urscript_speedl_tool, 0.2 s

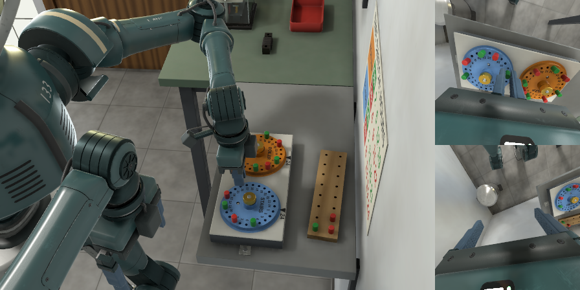R -176 638 403, 0 100 0, 36 0 93, 110. L -29 810 682, 6 100 -1, 18 0 98, 11. Base. Camera 885, -7 72 69, 100 9 0

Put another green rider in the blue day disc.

speedl(in_tool([0.000, 0.000, 0.000, 0.00, 0.00, 0.00]), a=5) # right
rq_move(0) # right
speedl(in_tool([0.001, 0.000, 0.005, 0.00, 0.00, 0.00]), a=5) # left
rq_move(239) # left
set_base([0.000, 0.000, 0.00])
